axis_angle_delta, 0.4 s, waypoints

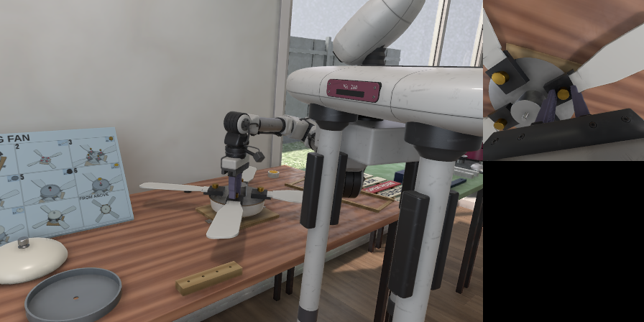R 468 219 105, 0 0 -100, -70 72 0, 28. Base. Camera -510 637 490, 88 -39 -25, -40 -92 4

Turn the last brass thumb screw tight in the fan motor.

position: 0.0 0.0 0.0; rotation: 0.00 0.00 1.00 40.9
base: 0.0 0.0 0.0
